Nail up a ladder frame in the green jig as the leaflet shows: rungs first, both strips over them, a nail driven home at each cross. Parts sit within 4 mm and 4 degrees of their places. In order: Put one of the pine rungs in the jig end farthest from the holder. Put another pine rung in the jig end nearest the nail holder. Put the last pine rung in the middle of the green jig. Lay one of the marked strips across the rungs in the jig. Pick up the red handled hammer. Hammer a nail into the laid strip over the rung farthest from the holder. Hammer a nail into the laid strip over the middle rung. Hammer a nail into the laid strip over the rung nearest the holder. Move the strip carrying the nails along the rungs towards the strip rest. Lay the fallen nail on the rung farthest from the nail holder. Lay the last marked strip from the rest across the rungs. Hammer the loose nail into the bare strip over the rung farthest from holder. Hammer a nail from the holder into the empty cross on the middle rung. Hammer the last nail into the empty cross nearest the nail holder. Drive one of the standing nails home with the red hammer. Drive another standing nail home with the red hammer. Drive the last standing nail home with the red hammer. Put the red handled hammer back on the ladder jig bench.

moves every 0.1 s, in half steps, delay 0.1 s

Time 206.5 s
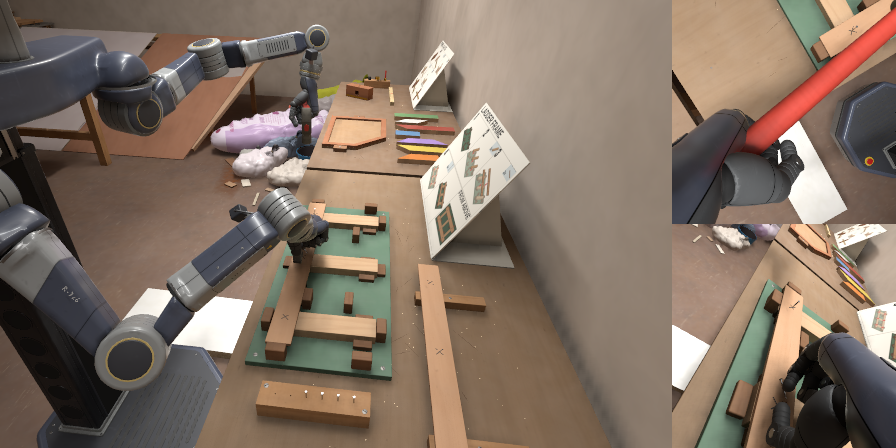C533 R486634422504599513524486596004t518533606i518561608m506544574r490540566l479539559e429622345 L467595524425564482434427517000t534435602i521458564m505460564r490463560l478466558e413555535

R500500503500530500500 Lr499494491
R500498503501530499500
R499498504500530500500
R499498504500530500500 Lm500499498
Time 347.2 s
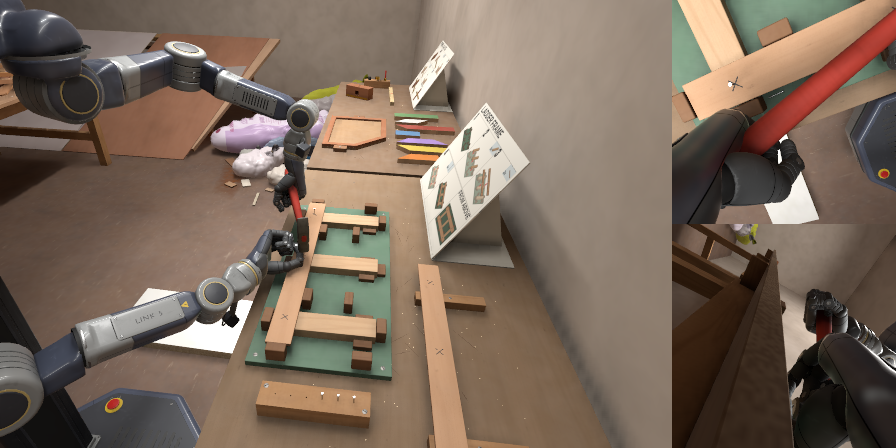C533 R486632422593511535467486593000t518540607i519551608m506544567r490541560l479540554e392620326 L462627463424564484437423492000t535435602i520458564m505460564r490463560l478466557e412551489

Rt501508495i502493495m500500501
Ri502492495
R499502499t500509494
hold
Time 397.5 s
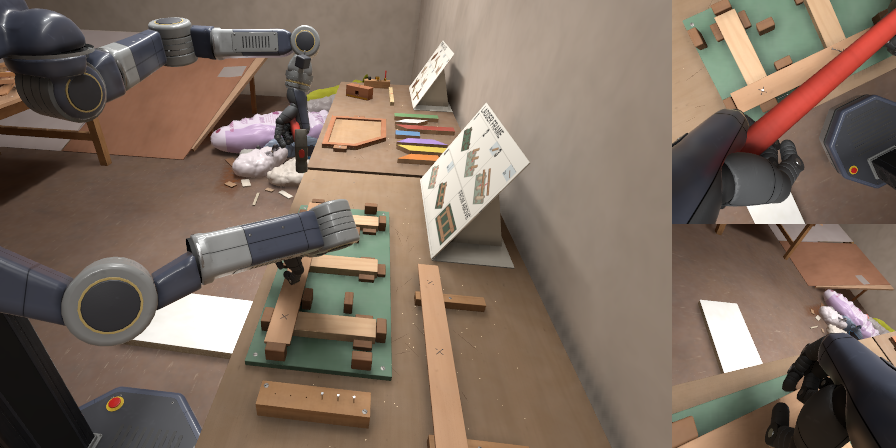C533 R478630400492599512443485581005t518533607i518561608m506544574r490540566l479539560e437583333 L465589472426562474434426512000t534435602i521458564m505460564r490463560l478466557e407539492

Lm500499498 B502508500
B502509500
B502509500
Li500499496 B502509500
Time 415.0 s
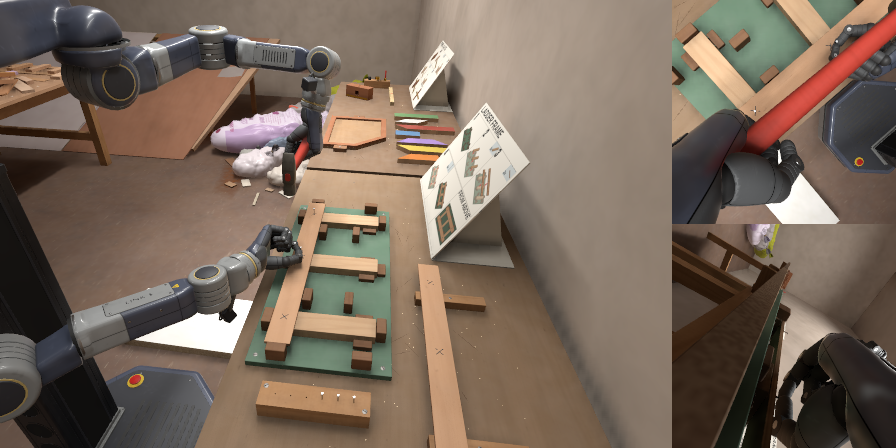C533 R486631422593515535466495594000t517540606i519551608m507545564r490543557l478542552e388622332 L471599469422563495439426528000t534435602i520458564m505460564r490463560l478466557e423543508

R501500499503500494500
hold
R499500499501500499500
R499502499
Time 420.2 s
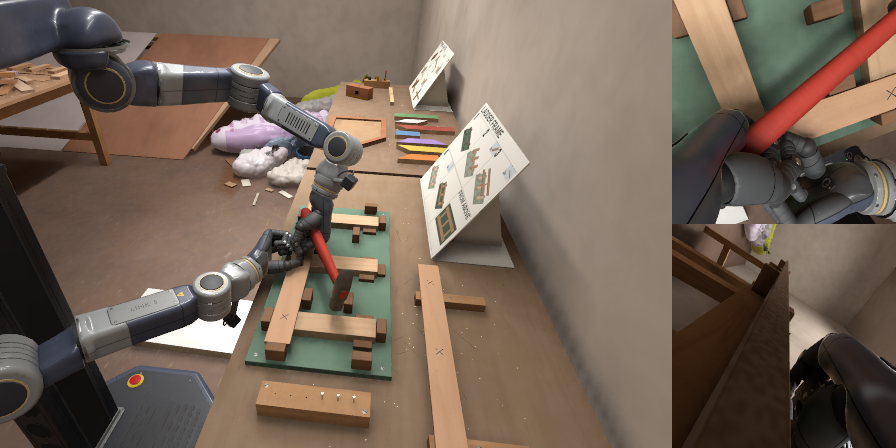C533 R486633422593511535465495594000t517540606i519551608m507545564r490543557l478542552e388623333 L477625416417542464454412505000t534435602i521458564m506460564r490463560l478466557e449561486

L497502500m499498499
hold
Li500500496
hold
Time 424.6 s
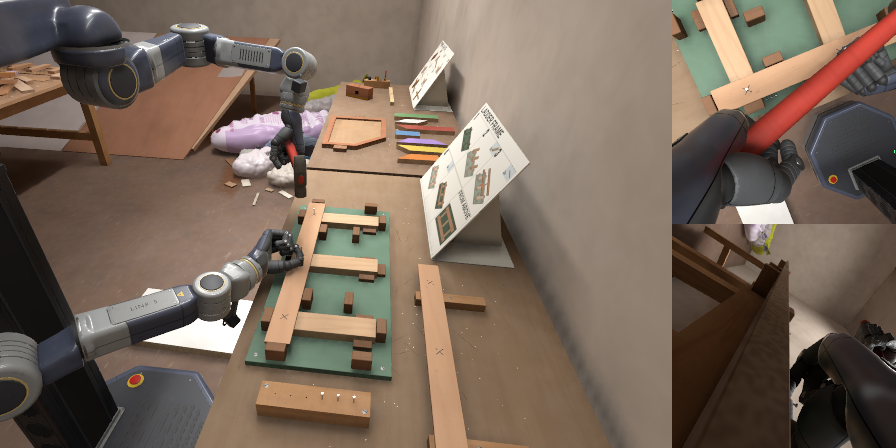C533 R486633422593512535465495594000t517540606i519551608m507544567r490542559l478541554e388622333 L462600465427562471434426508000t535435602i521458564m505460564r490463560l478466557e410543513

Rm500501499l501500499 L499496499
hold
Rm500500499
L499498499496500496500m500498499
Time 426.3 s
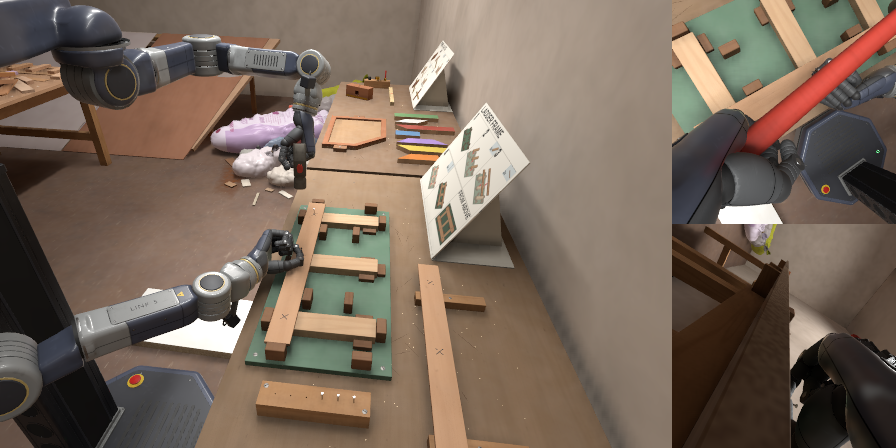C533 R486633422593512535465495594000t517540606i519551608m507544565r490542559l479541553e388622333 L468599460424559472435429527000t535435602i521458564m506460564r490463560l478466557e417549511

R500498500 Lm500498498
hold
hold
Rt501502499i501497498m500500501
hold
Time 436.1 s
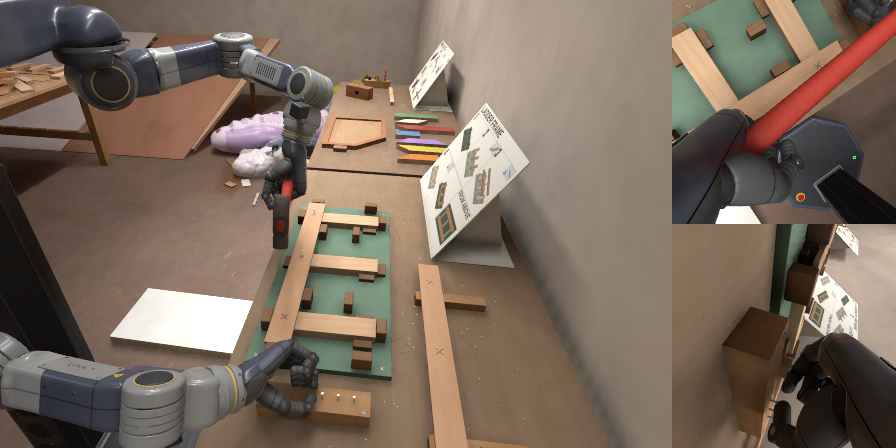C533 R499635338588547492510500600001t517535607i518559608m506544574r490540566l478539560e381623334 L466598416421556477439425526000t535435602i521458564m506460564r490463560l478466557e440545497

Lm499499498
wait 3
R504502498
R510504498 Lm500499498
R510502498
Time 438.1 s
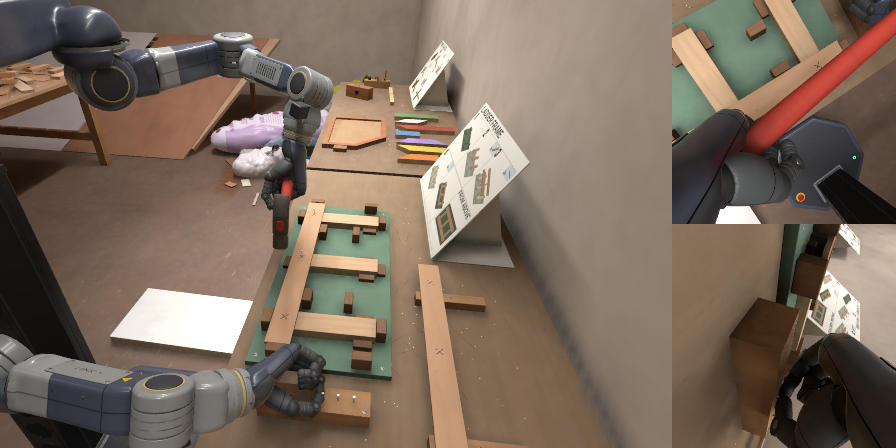C533 R501636337588547492510500600000t517540607i519552608m506544574r490540566l478539560e383623333 L466598416421556477439425526000t535435602i521458564m505460564r490463560l478466557e440545497

Rt501503498i501496498m500500497
Rt501505498i501495498m500500497r500500497l500500497
R499496499t500503499i500497499m500500497r500500497
R499492499i500497498m500500497l500501498 Lm500499498r499493493
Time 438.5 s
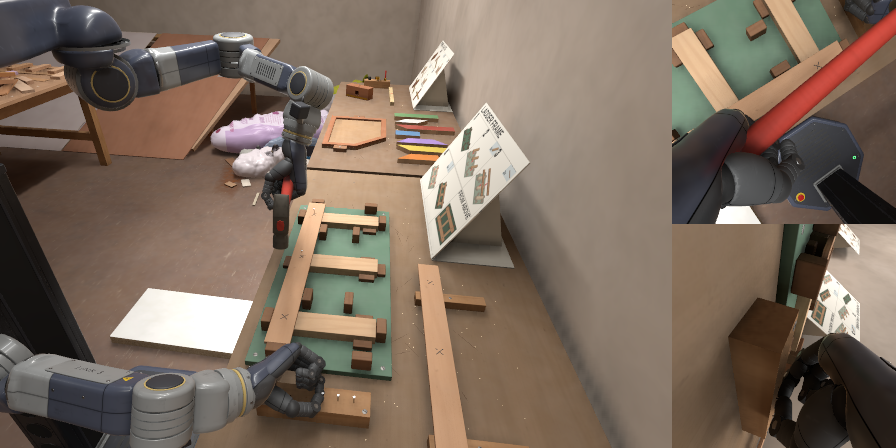C533 R501636338588547492510500600000t518539606i520551608m506544570r490540562l479539556e383623333 L466598416421556477439425526000t535435602i521458564m505460564r490463560l478466557e440545497

R499488499r500501498
R499488499
R500488500r499501499 Lm501498498r499493492
R500488500
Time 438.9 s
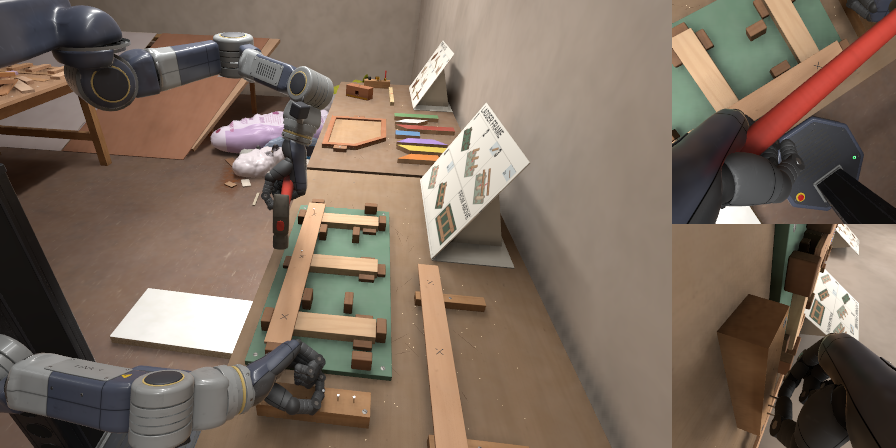C533 R501634337588547492510500600000t517539606i519551608m506544568r490541560l479540554e384623332 L466598416421556477439425526000t535435602i521458564m505460564r490463560l478466557e440545497

hold
R497494500
Lm500499498
hold
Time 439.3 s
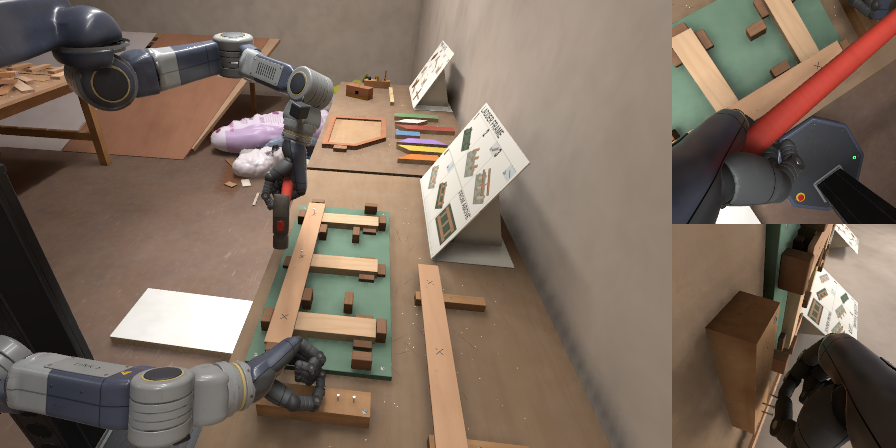C533 R502632338588547492510500600000t517540606i519551608m506544568r490541560l479540554e384623332 L466598416421556477439425526000t535435602i521458564m506460564r490463560l478466557e440545497

R499500499
R499496499 Li499499497m499499498
R496476499
R493454502
R486448514500498497500 Li500499496l499493490
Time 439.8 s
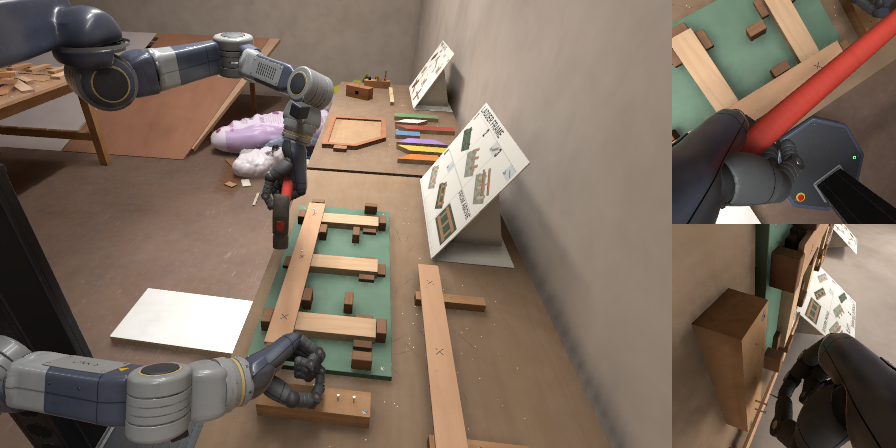C533 R501629338588547492510500600000t517540606i519551608m506544568r490541560l479540554e384623332 L466598416421556477439425526000t535435602i520458564m505460564r490463560l478466557e440545497

R475452532501492493500
R462472552501488490500
R453490566500484489500
R449498573501482487500 Li501499496
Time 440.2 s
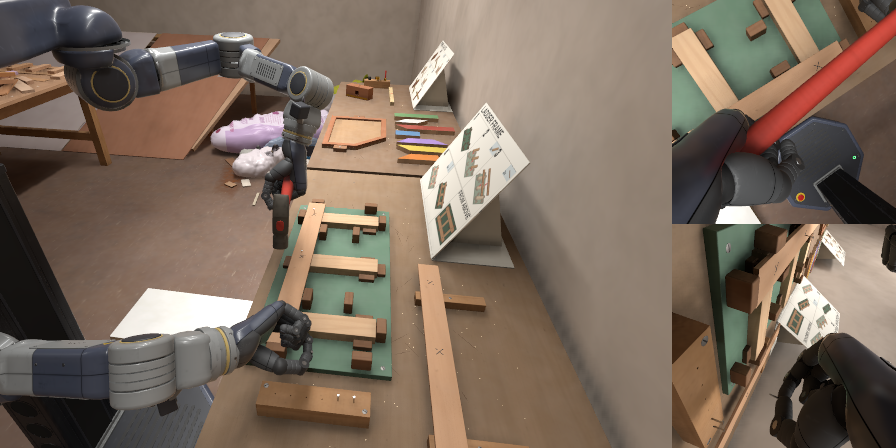C533 R495621347591542498503499600000t517540606i519551608m506544568r490541560l479540554e382623334 L466598416421556477439425526000t535435602i520458564m505460564r490463560l477466557e440545497

R448498572501482487500 Ll500493490
R448500572501482487500 Lm501498498
R449500570501482487500
R456504566503484486500
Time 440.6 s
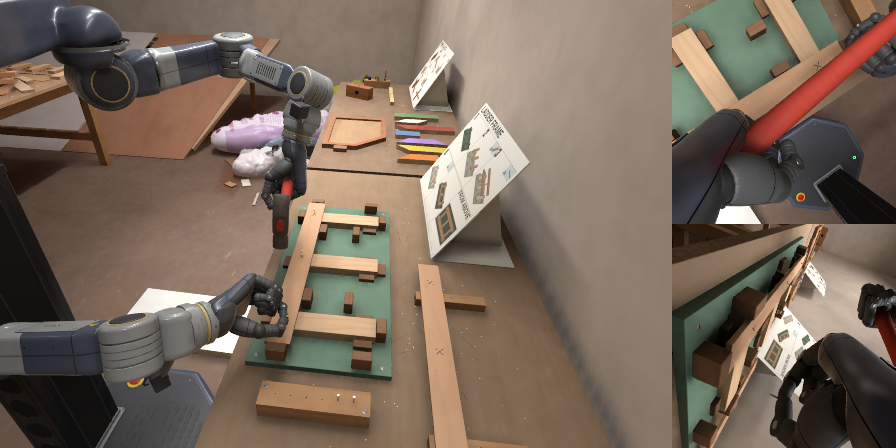C533 R484621364594533510489499599000t517540606i519551608m506544568r490541560l479540554e370622340 L466598416421556477439425526000t535435602i521458564m506460564r490463560l478466557e440545497

R465510560505488486500
R480518541508492486500
R496522521508496486500 Lr500493491
R506522508508498488500 Li500499496m499499498
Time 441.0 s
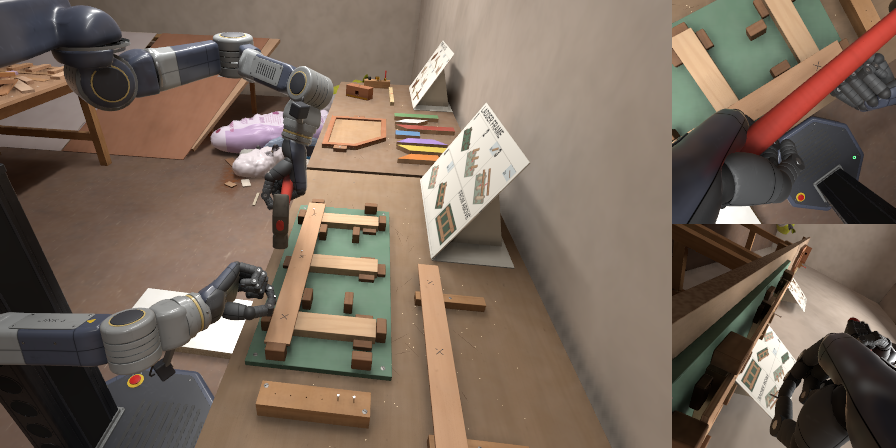C533 R479623375596522519481497598000t517540606i519551608m506544568r490541560l479540554e362620344 L466598416421556477439425526000t535435602i521458564m506460564r490463560l478466557e440545496

R509522505508500491500
R509520503508502491500
R509520503507502490500
R507520504507500490500
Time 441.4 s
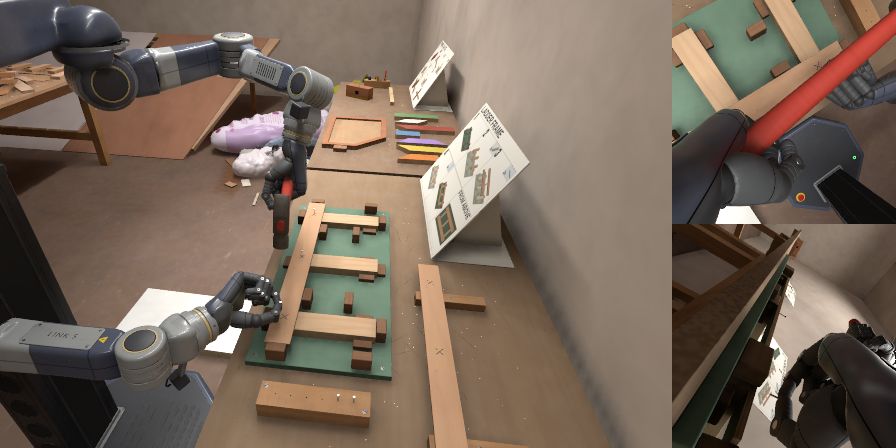C533 R481628377597514519481493598000t517540606i519551608m506544568r490541560l479540554e361620344 L466598416421556477439425526000t535435602i521458564m505460564r491463560l478466557e440545496

R506516503507500493500 Lr499493492
R501508501504500496500 Ll500493490
Li499499497
R497500500
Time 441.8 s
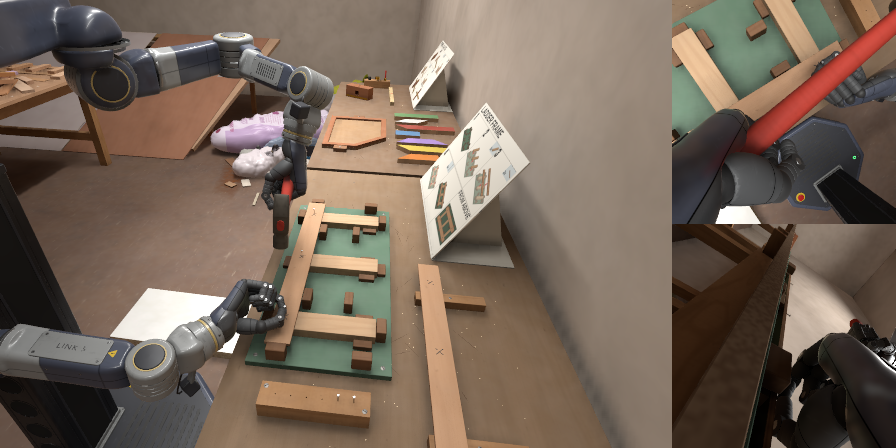C533 R483630377598509520481490598000t517540606i519551608m506544568r490541560l479540554e363621343 L466598416421556477439425526000t535435602i521458564m505460564r490463560l478466557e440545497

Lm500499498
hold
Li500499496
Lm501498498
hold
R497498497 Li501499496
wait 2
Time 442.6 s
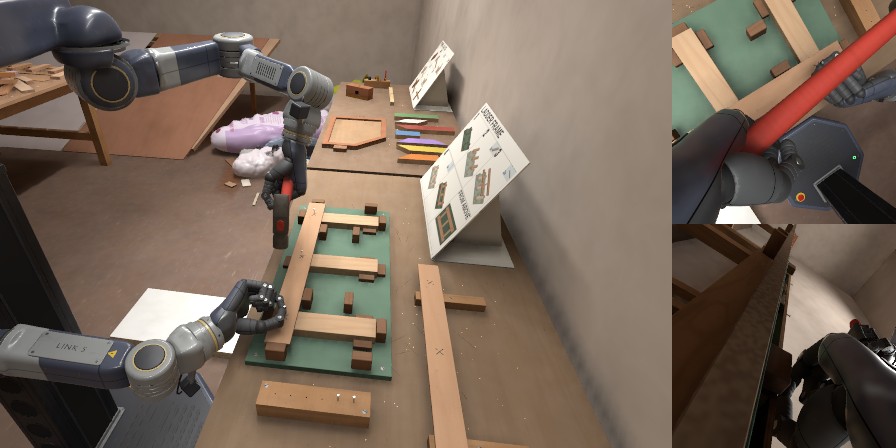C533 R483630377598509520481490598000t517540606i519551608m506544568r490541560l479540554e363621343 L466598416421556477439425526000t535435602i521458564m506460564r490463560l478466557e440545496

R497500500
R497504500 Lm499499498
hold
R499504499
R499504499
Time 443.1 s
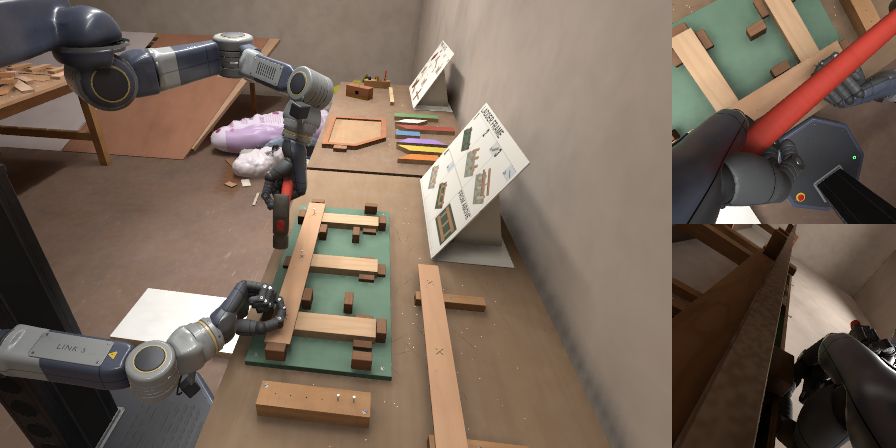C533 R482631377598509520481490598000t517540606i519551608m506544568r490541560l479540554e362621343 L466598416421556477439425526000t535435602i521458564m505460564r490463560l478466557e440545496

R497506497m500500499
R499506499t501504498i501496498r500501499l500500499 L499498499i500499497
R499506499m500501498l500501499
R497506500
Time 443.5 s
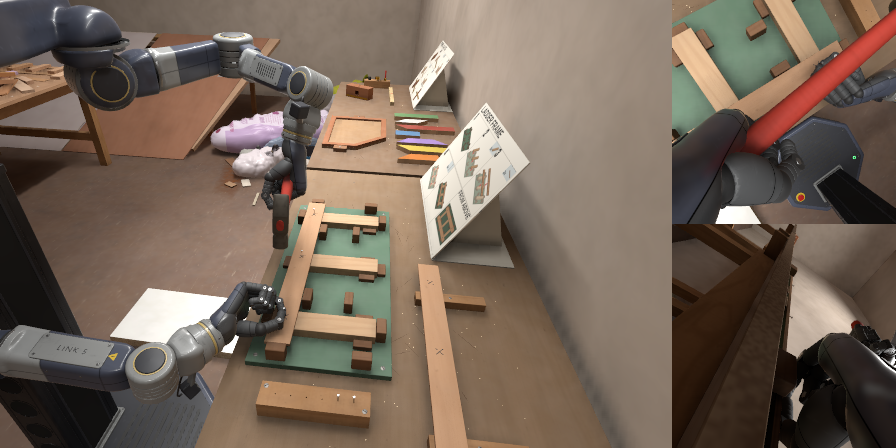C533 R483632377598508520481490598000t517540606i519551608m506544567r490541559l478540554e363621343 L466598416421556477439425526000t535435602i521458564m505460564r490463560l478466557e440545496

R499508499 Lr499493492
R499508499t502505498i501495497r500500499 Li499499496
R497506497t502506497m500500499r500501499l500500499
Ri501494496r500501498
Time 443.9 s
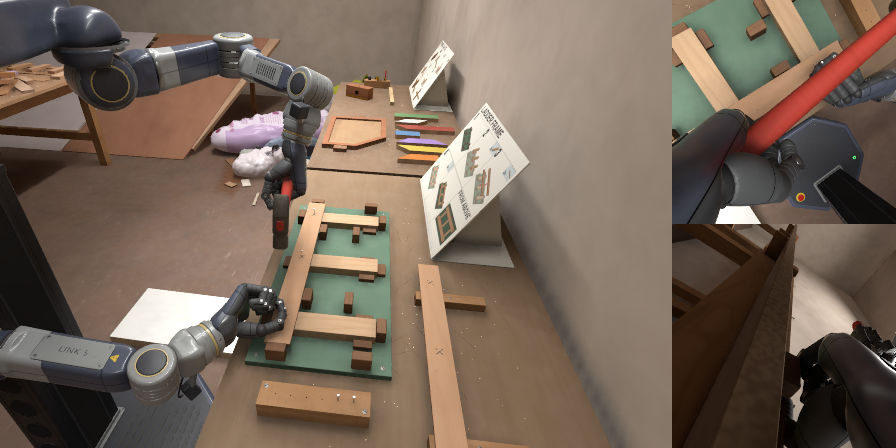C533 R483633377598508520481490598000t517540606i520551608m506545565r490542559l478541553e363621343 L466598416421556477439425526000t535435602i521458564m505460564r490463560l478466557e440545496

Ri500494496m500500498l500500498 Lm501499499
hold
Rt501503498i499496497m500500501l501500500 Li500499496
Rr500499501l501500502
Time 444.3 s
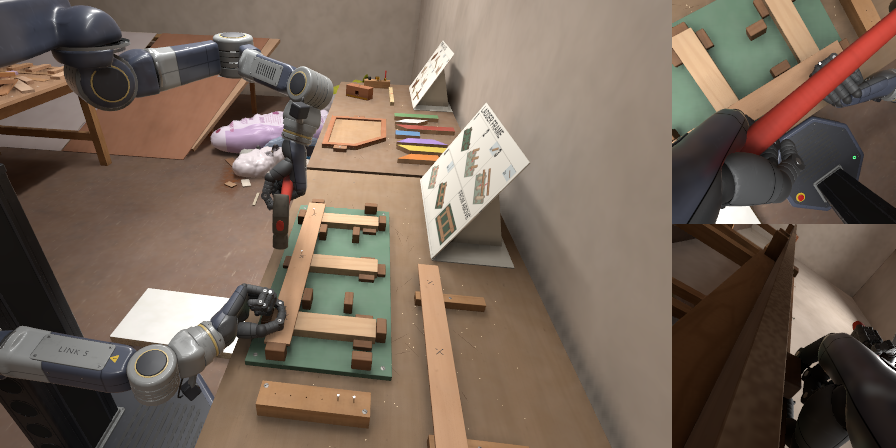C533 R483633377598509520481490598000t517541606i520551608m506545564r490543557l478541551e363621343 L466598416421556477439425526000t535435602i520458564m506460564r490463560l478466557e440545496

Li501499496
R497502500m500500502r500499502l500499502 Lm500498498
hold
R497502497 Lm499499498
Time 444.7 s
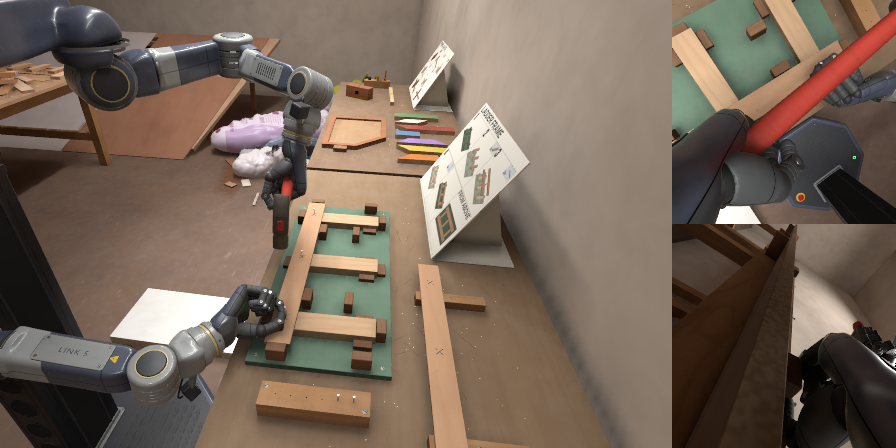C533 R483633377598508520481490598000t516541606i519551608m506544565r490542558l478541553e363621343 L466598416421556477439425526000t535435602i521458564m506460564r490463560l478466557e440545496

hold
hold
hold
hold
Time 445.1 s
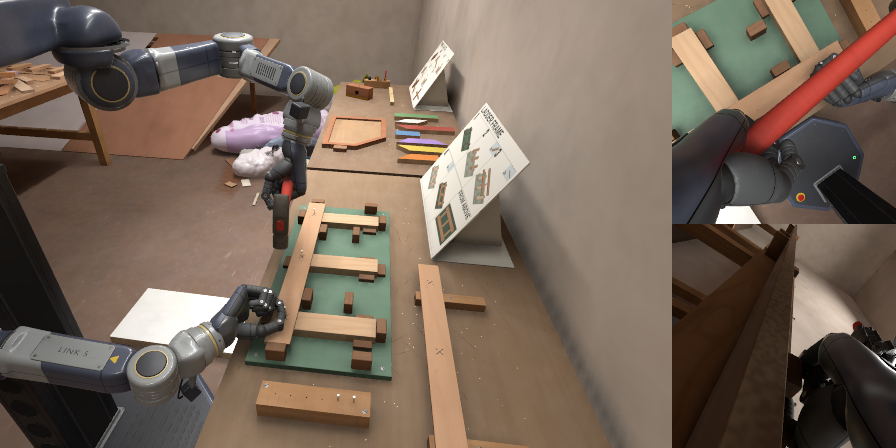C533 R483633377598508520481490598000t516541606i519551608m506544566r490541559l478540554e363621343 L466598416421556477439425526000t535435602i521458564m505460564r490463560l478466557e440545496

hold
Li500499497
R499500499t503503499
Rl501501499
Rm500500499r500501499
hold
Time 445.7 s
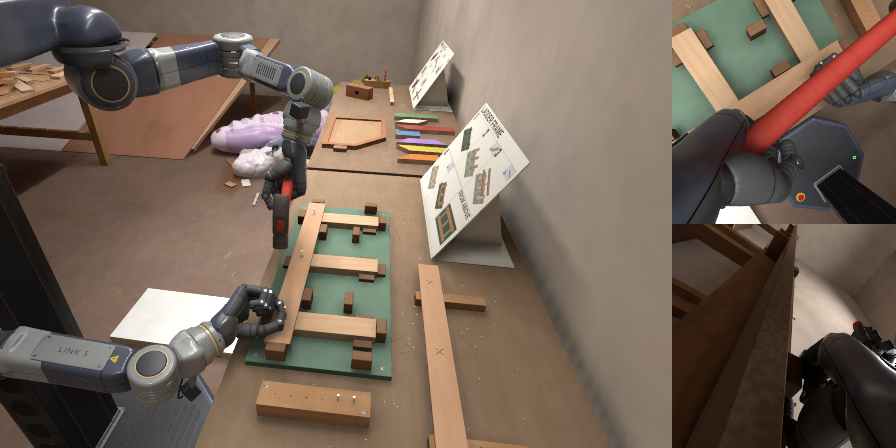C533 R483633377598509520481490598000t517541606i519551608m506544566r490541559l478540554e363621343 L466598416421556477439425526000t535435602i521458564m505460564r490463560l478466557e440545496

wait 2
Lm500499498
R497502497
Li499499496r499493493
Rt502502499 Lm501498498
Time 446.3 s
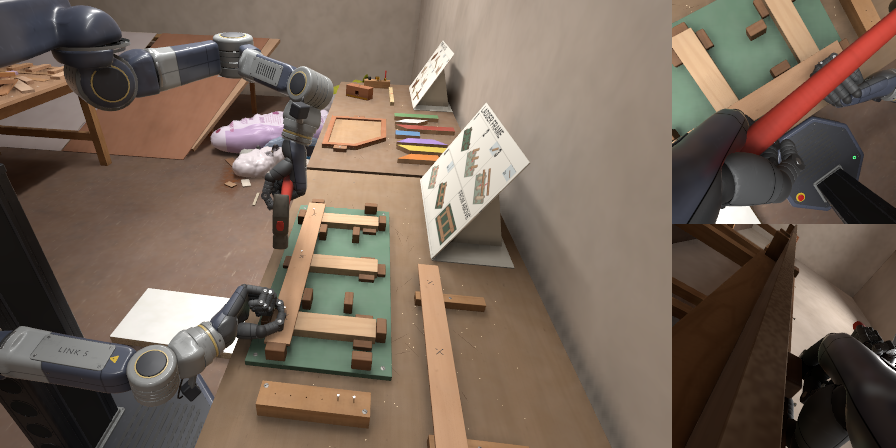C533 R483633377598509520481490598000t517541606i519551608m507544566r490542558l479541553e363621343 L466598416421556477439425526000t535435602i521458564m505460564r490463560l478466557e440545496

hold
hold
Rm500500501 L497500509496500502500i500499496
L496504516496498504500m500499498
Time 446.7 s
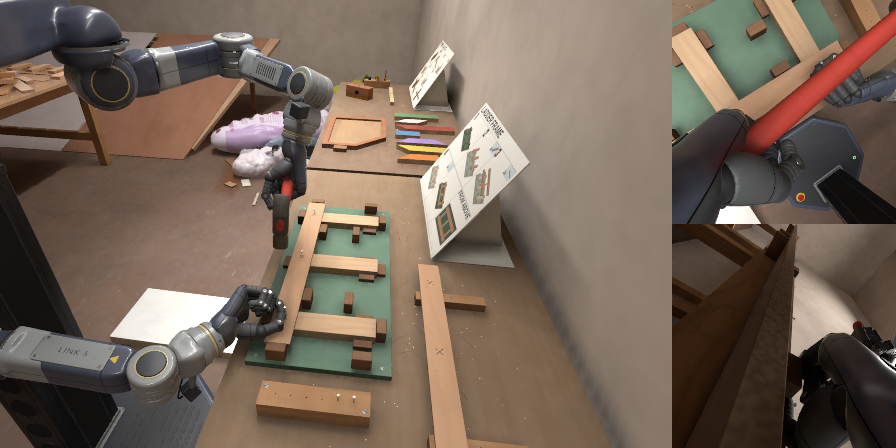C533 R483633377598508520481490598000t517541606i519551608m507544566r490542558l479541553e363621343 L465598417420556477439425526000t535435602i520458564m506460564r490463560l478466557e440545496

L497502511r500493492
Li501499496m499499498
hold
hold
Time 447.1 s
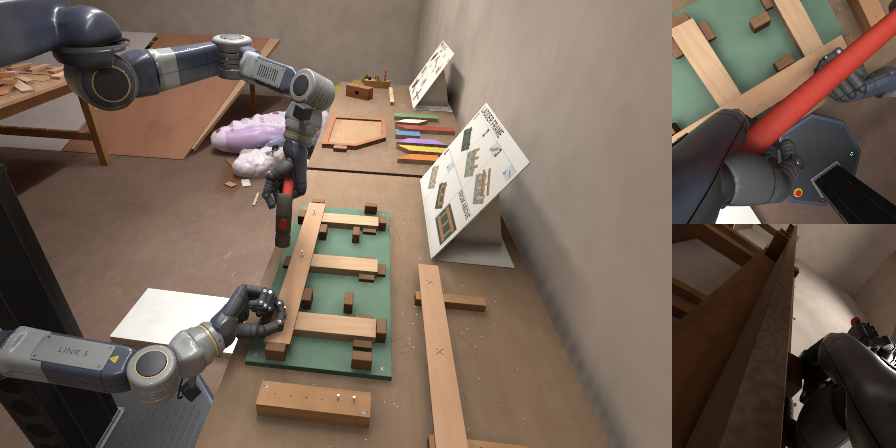C533 R483633377598509520481490598000t517541606i519551608m507544566r490542558l479541553e363621343 L465599419419554476441423526000t535435602i521458564m505460564r491463560l478466557e439547498

Lr499493492l499494490
L499498499
L482562499517488494500
L452660501548472488500e512506490
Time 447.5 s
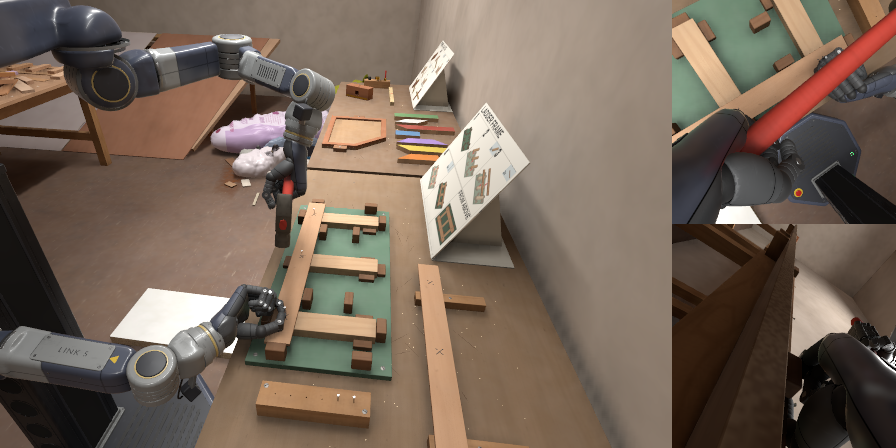C533 R483633377598509520481490598000t517541606i519551608m507544566r490542558l479541553e363621343 L465601419420555476440423524000t535435602i521458563m505460564r490463560l477466557e439547497

L438696501559466484500l500493490e536510468
L482548499513492493500e507502496
Re501496499 L538364498456522505500i500498497r499493492e467488532
Re501500499 L557306502439532508500e471486525
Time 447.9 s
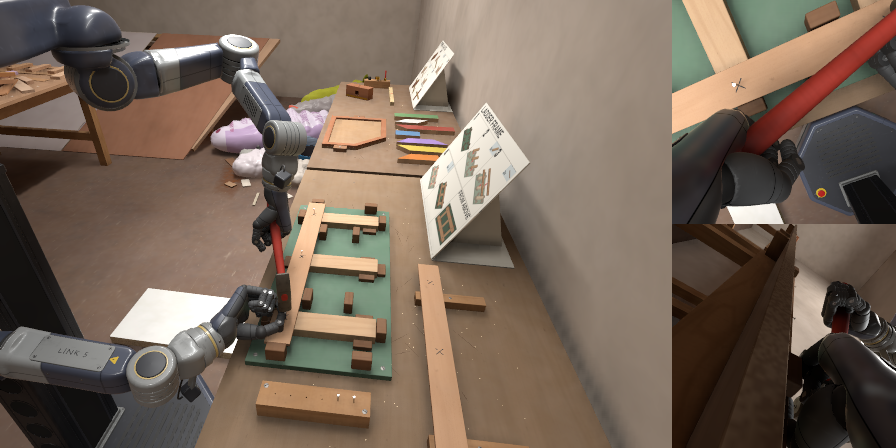C533 R483633377598509520481490598000t517540606i519551608m507544566r490542558l479541553e363621343 L459621419425563480436423500000t535435602i521458563m505460564r490463560l478466557e442548495

L531376499458522504500
L507458498m501499498
Li499498497
Ll500493490
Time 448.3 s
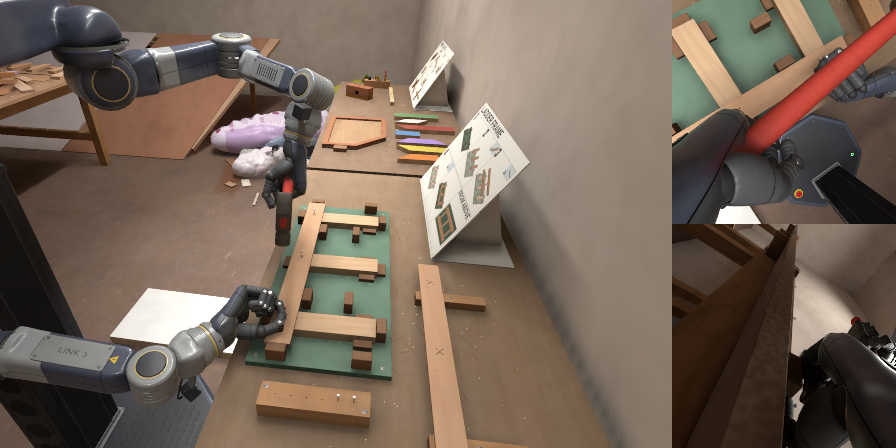C533 R483633377598509520481490598000t517540606i519551608m507544566r490542558l479541553e363621343 L465599419420554476441424526000t535435602i521458563m506460564r490463560l478466557e439546498

hold
hold
L503496491498502496500i500499497m500499498
L504496484497504494500
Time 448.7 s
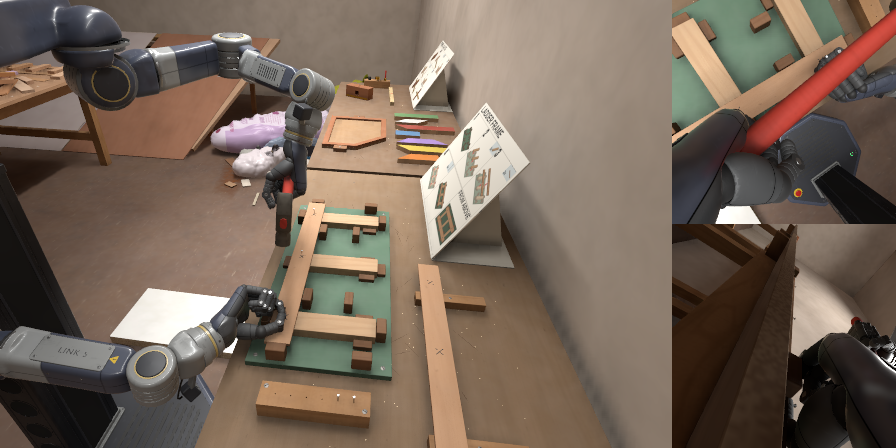C533 R482633377598509520481490598000t517540606i519551608m507544566r490542558l479541553e363621343 L465599419419554476441424526000t535435602i520458564m506460564r490463560l478466557e439546498

hold
hold
L499498499497500497500i501499497
hold
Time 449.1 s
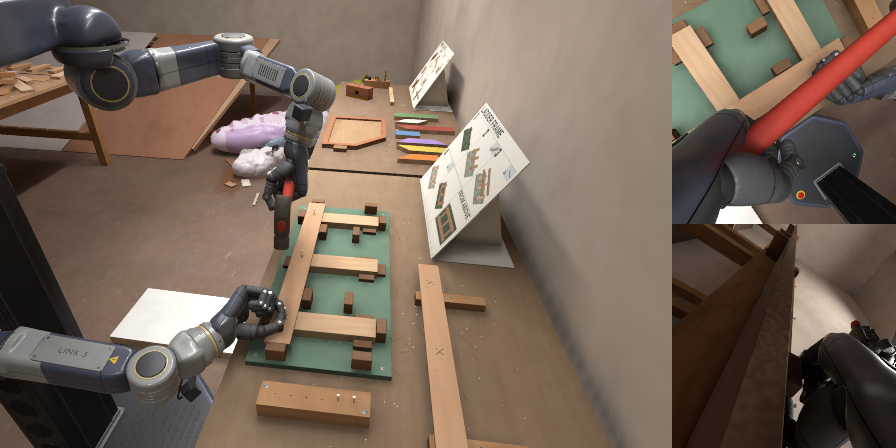C533 R482633377598509520481490598000t517540606i519551608m507544566r490542558l479541553e363621343 L466599417420555478440424527000t535435602i520458564m506460564r490463560l478466557e441546496

Lm499499498
L499496499
L492514500503496497500
L463606507531478496500i500499497m500499498e501502499
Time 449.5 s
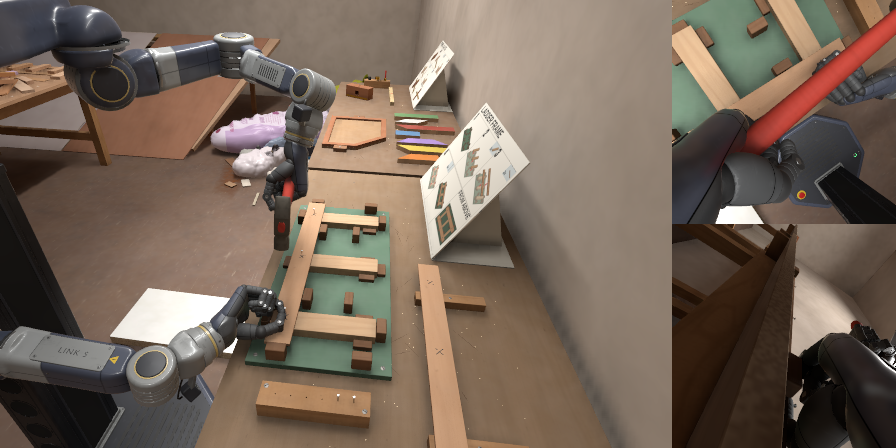C533 R482633377598509520481490598000t517540606i519551608m507544566r490542558l479541553e363621343 L466599417420556478440424526000t535435602i521458564m505460564r490463560l478466557e441546496

Re501502499 L432704513561460494500e522516480
L452626510537476493500e515516487
Re501496499 L520424494474514498500e481490517
Re501502499 L561306489441536501500e474482525
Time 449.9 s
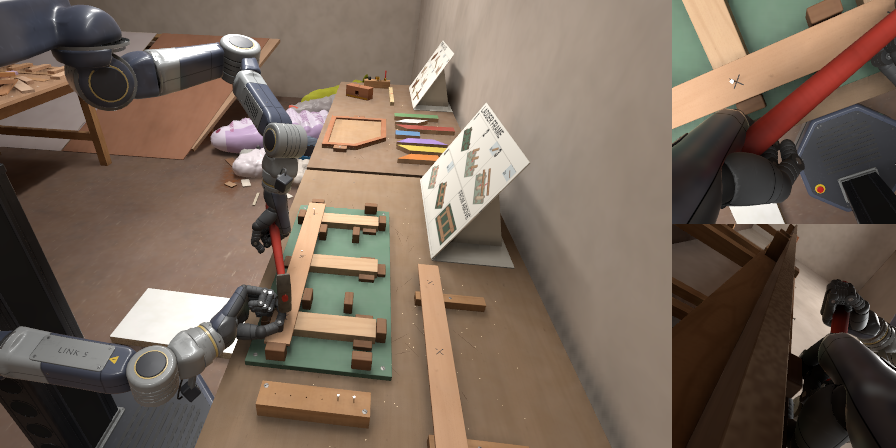C533 R482633377598509520481490598000t517540606i519551608m507544566r490542558l479541553e363621343 L458624419424562481437422497000t535435602i521458564m505460564r490463560l478466557e443548494

L546348489452528498500e486490512
L514444497479512499500i499499497
Lm501499498
L499496499
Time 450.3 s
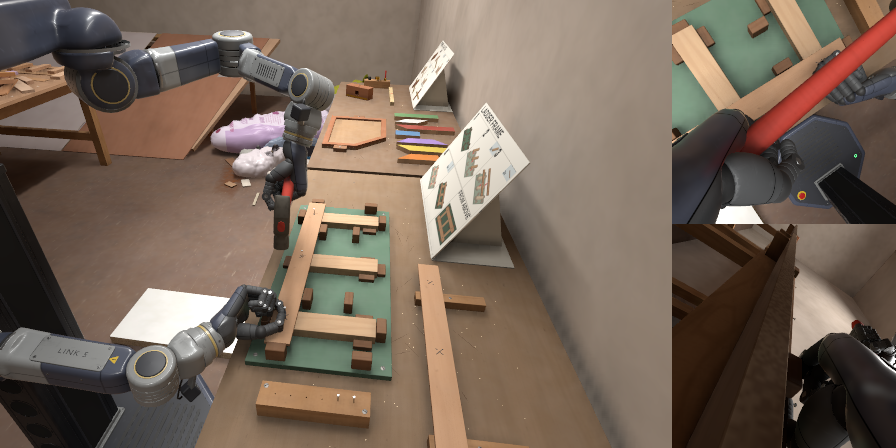C533 R482633377598509520481490598000t517540606i519551608m507544566r490542558l479541553e363622343 L466599417420556478440425526000t535435602i520458564m505460564r490463560l478466557e440545496

L499496499i500499497
R499500499501502499500
R499500499507502498500
R499498499510500498500
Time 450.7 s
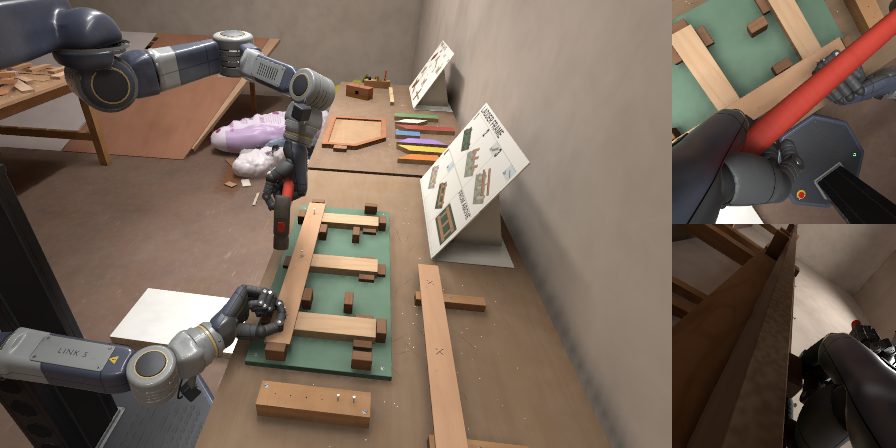C533 R482633377598508519482489598000t517540606i519551608m507544566r490542558l479541553e362621343 L466599417420556478440424526000t535435602i520458564m506460564r490463560l478466557e441545496

R497498500511500497500 Lm500499498
R497500500511500497500
R497502500
R497504500 Lm499499497
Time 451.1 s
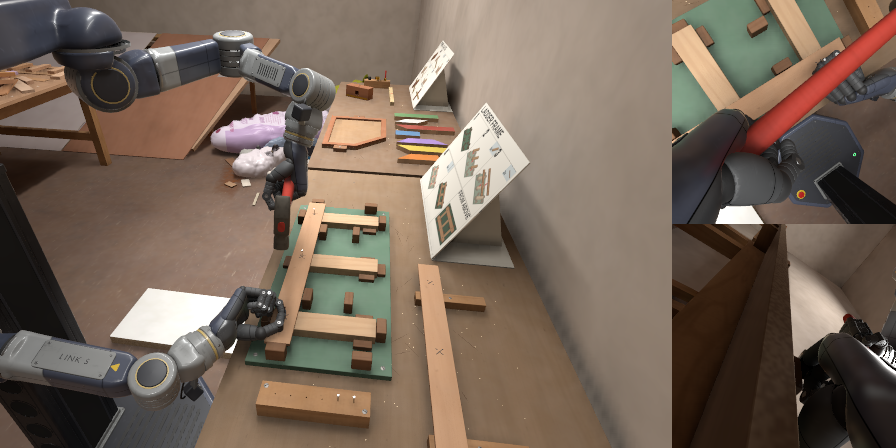C533 R482633377598505520481482597000t517540606i519551608m507544566r490542558l479541553e363621343 L466599417420556478440424526000t535435602i520458564m506460564r490463560l478466557e441545496

Li501499497
hold
hold
L494500500494498500500m500499498
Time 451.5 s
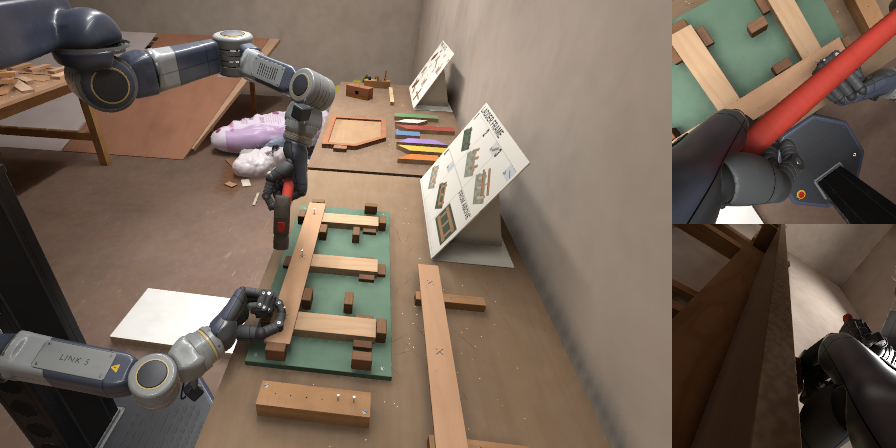C533 R482633377598505520481483597000t517540606i519551608m507544566r490542558l479541553e363621343 L466599417420556478440424526000t535435602i521458564m505460564r490463560l478466557e441545496

L492502500494494503500
Li500499497
hold
hold
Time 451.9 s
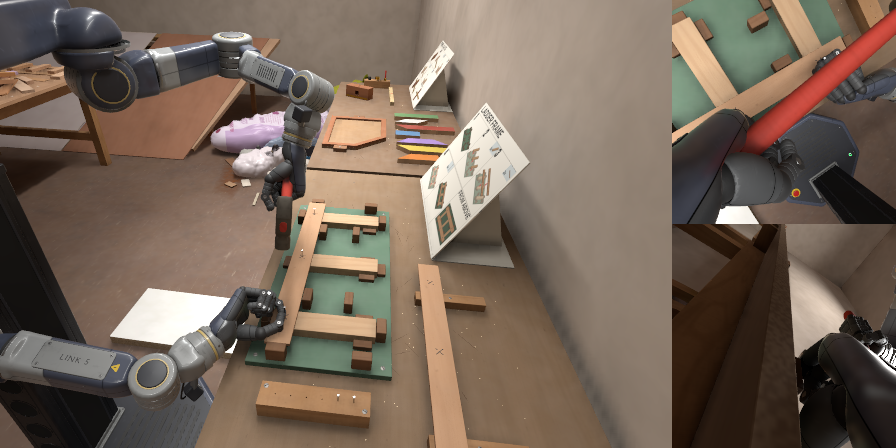C533 R482633377598505520481483597000t517540606i519551608m507544566r490542558l479541553e363621343 L465599417419554475441423525000t535435602i521458564m505460564r490463560l478466557e440545497

L468602505531484494500
L437706511565466487500i499499496m501499498e526510478
L449646510546478489500e526502475
Re501500499 L513448495482508499500e485490513
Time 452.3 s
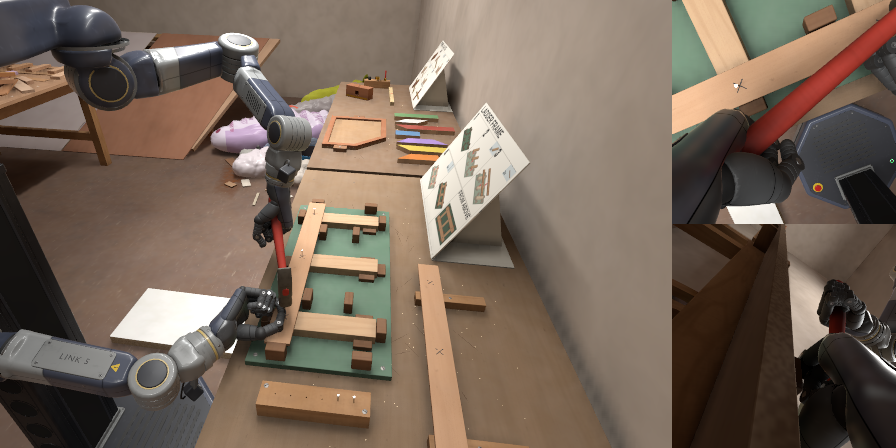C533 R482633377598505520481483597000t516540606i519551608m507544566r490542558l479541553e363621343 L457626419425563481437423494000t535435602i520458563m506460564r490463560l478466557e443547494

Re501504499 L555314492439530508500e467490532
L548336490445526506500i500499497m500499498e482496516
L515430495
hold
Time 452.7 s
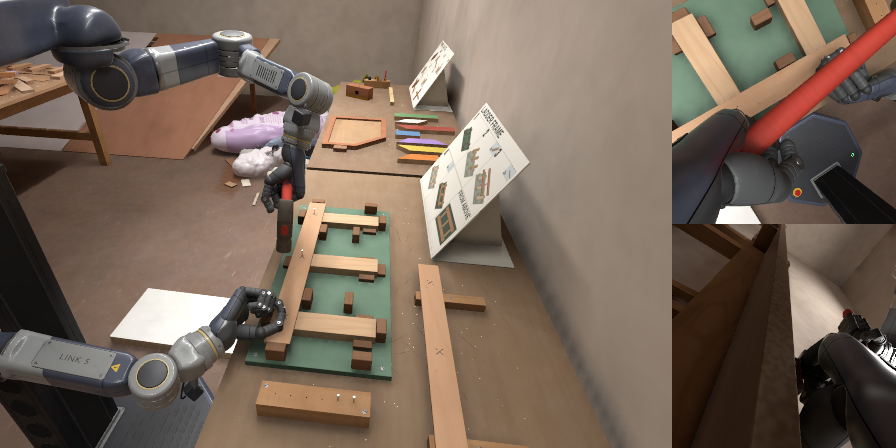C533 R482633377598505520481483597000t516540606i519551608m507544566r490542558l479541553e363621343 L465600418419554475441423525000t535435602i520458563m506460564r490463560l478466557e440545497

hold
Lm499499498
L500496500496502499500r500493492
L499500501i501499497
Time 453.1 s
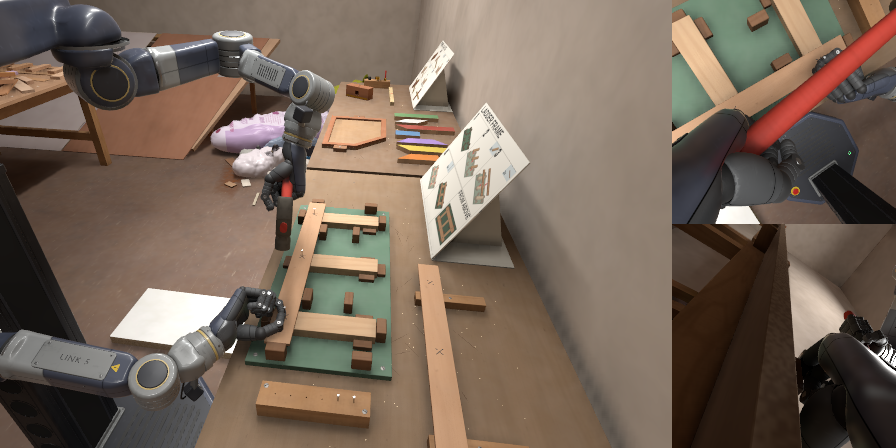C533 R482633377598505520481483597000t516540606i519551608m507544566r490542558l479541553e363620343 L465599417419553476442422525000t535435602i520458564m505460564r490463560l478466557e440545497

L499504501499502499500
L499502501m500499498
L499498499497500497500
Ll499494490
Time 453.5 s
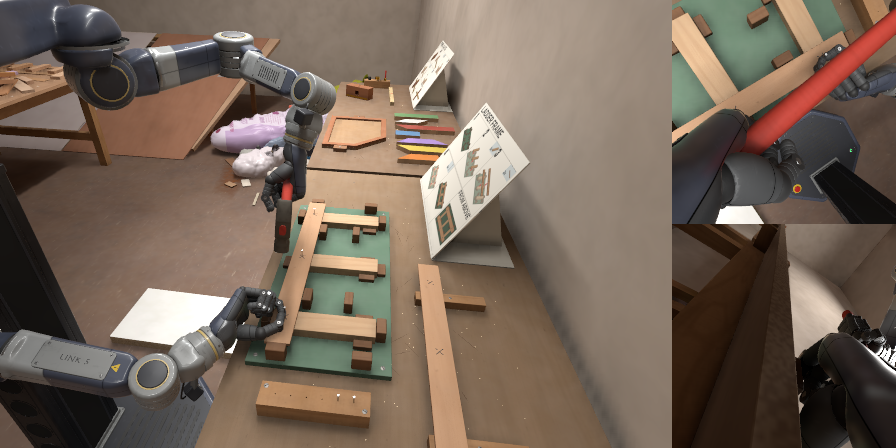C533 R482633377598505520481483597000t516540606i519551608m507544566r490542558l479541553e363620343 L465600418418553477443422525000t535435602i521458564m505460564r491463560l478466557e441545496

Lr499493492
hold
Li500498497l500493490
L492520500504496496500
L468608505532480489500e503504497
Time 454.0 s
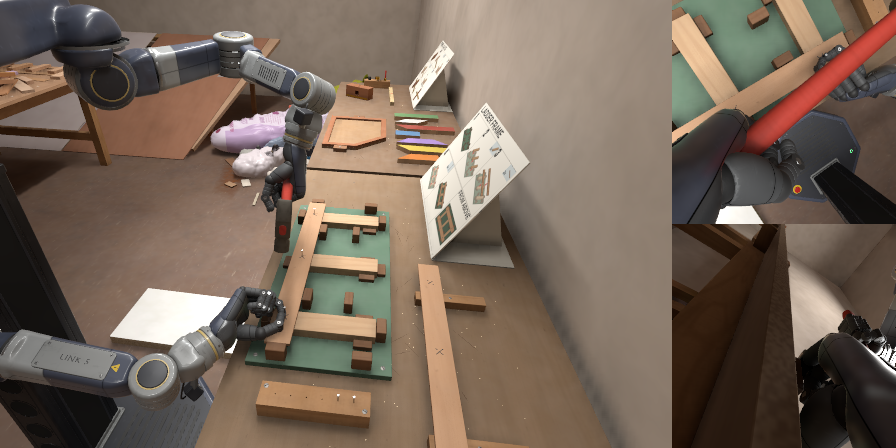C533 R482633377598505520481483597000t516540606i519551608m507544566r490542558l479541553e363620343 L465600418418553477443422525000t535435602i521458564m505460564r490463560l477466557e440545496

L439694508559466484500i500499497e526508475
L453634505539478488500
R499502499 L513446495482508499500
Rt502504499i501496498r500500501 L555314494444530510500m501499499e467486529
